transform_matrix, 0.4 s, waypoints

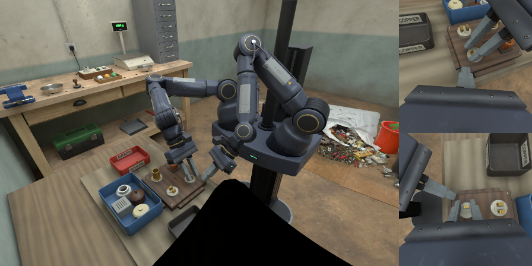R 463 -27 67, 0 54 -84, 100 0 0, 23. L 424 4 49, 63 -28 -72, -40 -91 0, 0. Base. Camera 816 380 591, -59 -60 -54, -71 71 -2
right matrix: -0.002 1.000 -0.001 0.463 0.843 0.002 0.538 -0.027 0.538 0.000 -0.843 0.067; gripper: 0.023
left matrix: 0.659 -0.405 0.634 0.424 -0.290 -0.914 -0.283 0.004 0.694 0.003 -0.720 0.049; gripper: 0.000
base: 0.000 0.000 0.000

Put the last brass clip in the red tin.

right matrix: -0.001 1.000 -0.001 0.463 0.843 0.002 0.538 -0.027 0.538 0.000 -0.843 0.062; gripper: 0.000
left matrix: 0.667 -0.407 0.624 0.424 -0.296 -0.913 -0.279 0.004 0.684 0.002 -0.730 0.043
